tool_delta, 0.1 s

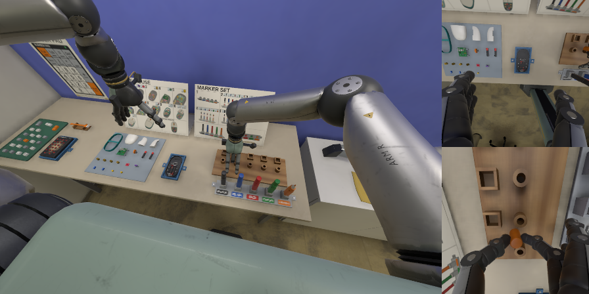R 63 642 400, 1 100 0, -11 0 -99, 14, tips 0 -16 144, 23 85 142, 0 16 146, -23 85 142. L -286 378 388, 0 100 0, 98 0 -21, 126, tips 0 76 145, 23 -74 147, 0 -74 147, -23 -74 147. Base. Camera 707, 0 81 58, 100 0 0

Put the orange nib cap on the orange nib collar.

R530502473500500517486t500510496i500496502m500486494r500499500 L500501500 B500500500
